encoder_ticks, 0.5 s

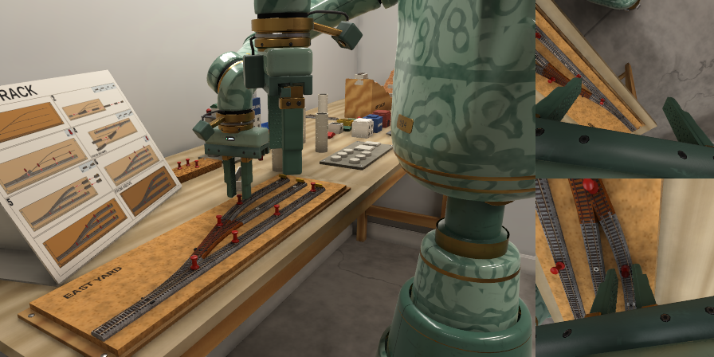R joints 68 23 -91 91 -143 94 -18, 430 -79 35, 0 1 -100, 87 -50 0, 21. L joints 95 48 -101 121 -125 97 -136, 384 191 181, 1 0 -100, 0 100 0, 110. Torso joints 424. Base. Camera 462 708 318, -10 -94 -31, -99 12 -3
2817,2308,1008,3080,424,3123,1841,21,3126,2591,895,3422,630,3150,502,110,424,0,0,2048

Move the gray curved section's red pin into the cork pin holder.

2805,2304,1006,3065,420,3107,1841,0,3126,2591,895,3423,630,3150,502,110,424,0,0,2048
